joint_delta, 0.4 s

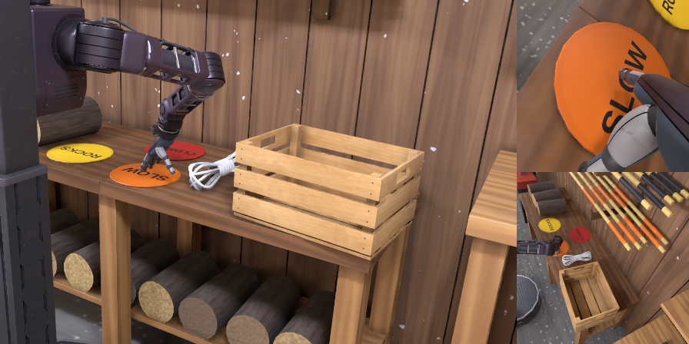R joints 78 17 -118 77 91 -40 -18, 479 -14 39, -7 -33 -94, 20 92 -34, 81, tips 13 -11 103, 23 121 81, 4 129 85, -15 122 82, -32 103 71. Torso joints 649. Camera -830 -994 615, 85 42 -32, 47 -88 7

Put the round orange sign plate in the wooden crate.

R477492501474498508485500t500500500i501502497r500500500l500501499
